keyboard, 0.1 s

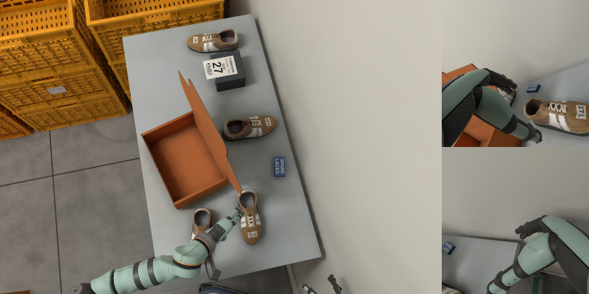R 275 1120 -45, -41 46 79, 88 42 22, 81, tips 13 -10 103, 18 89 104, 3 90 105. L 29 1115 119, 32 91 26, -57 40 -72, 76, tips 13 5 104, 18 -84 106, 3 -84 105. Base. Camera 1266, 0 95 31, 100 0 0

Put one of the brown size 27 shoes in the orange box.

L> d5 f2 w1 i1 e3 j3 x1
